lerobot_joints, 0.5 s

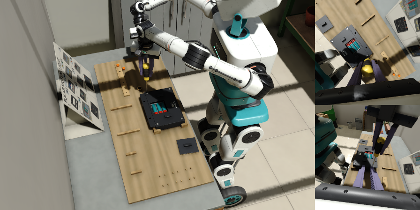R joints 76 68 -74 102 -49 71 -67, 427 -177 1048, -6 76 -64, 100 8 0, 20. L joints 122 -7 -116 69 -49 78 130, 457 -73 1066, 0 0 -100, 91 -41 0, 33. Torso joints 393. Base. Camera 665 1165 2312, -13 -63 -76, -98 20 0
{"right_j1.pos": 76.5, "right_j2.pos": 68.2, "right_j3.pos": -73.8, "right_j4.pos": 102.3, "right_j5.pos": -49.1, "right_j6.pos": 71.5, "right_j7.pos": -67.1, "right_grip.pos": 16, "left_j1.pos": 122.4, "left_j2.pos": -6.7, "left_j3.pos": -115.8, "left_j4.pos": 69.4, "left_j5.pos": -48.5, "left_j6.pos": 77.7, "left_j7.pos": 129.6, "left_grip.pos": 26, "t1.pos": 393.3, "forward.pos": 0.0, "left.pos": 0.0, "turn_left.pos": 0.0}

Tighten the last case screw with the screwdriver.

{"right_j1.pos": 76.5, "right_j2.pos": 68.1, "right_j3.pos": -73.8, "right_j4.pos": 102.2, "right_j5.pos": -49.1, "right_j6.pos": 71.6, "right_j7.pos": -67.1, "right_grip.pos": 16, "left_j1.pos": 120.2, "left_j2.pos": -5.9, "left_j3.pos": -113.3, "left_j4.pos": 69.6, "left_j5.pos": -51.9, "left_j6.pos": 78.9, "left_j7.pos": 113.3, "left_grip.pos": 0, "t1.pos": 393.0, "forward.pos": 0.2, "left.pos": -0.1, "turn_left.pos": 0.0}
